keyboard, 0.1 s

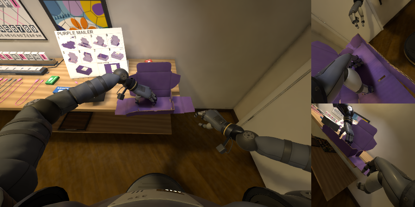R 225 534 308, -27 87 42, -44 -50 74, 20, tips 15 23 124, 15 71 125, 6 43 74, -10 40 66, -21 39 59. L -59 546 428, 1 100 6, -100 1 8, 78, tips 17 1 124, 19 -92 125, 4 -92 125, -12 -93 122, -28 -94 107. Base. Head 0 52. Camera 1363, 0 79 62, 100 0 0

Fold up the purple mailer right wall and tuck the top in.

R> a1 f7 w1 i2 e1 x1 L> x4
